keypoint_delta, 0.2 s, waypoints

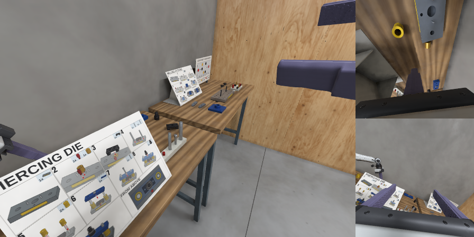R 156 3 196, -67 7 74, 65 -42 63, 128. L -462 369 405, 30 84 45, -76 -7 64, 0. Base. Head 5 28. Camera 1398, 0 47 88, 100 0 0

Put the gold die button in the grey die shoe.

R500500500 L490506507470497526530503474 B500500500
